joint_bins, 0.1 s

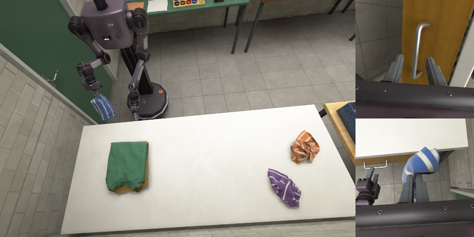R joints -1 -10 7 125 -60 -95 49, 477 -173 1006, 51 0 -86, 0 -100 0, 3. L joints 2 -8 -28 57 27 -7 99, 539 44 714, 82 0 -57, 57 0 82, 40. Torso joints 815. Base. Camera 1233 479 2014, -45 -5 -89, 6 99 -9

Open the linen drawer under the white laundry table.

128 127 128 129 128 127 127 2 135 128 123 119 130 127 135 75 128 128 128 128
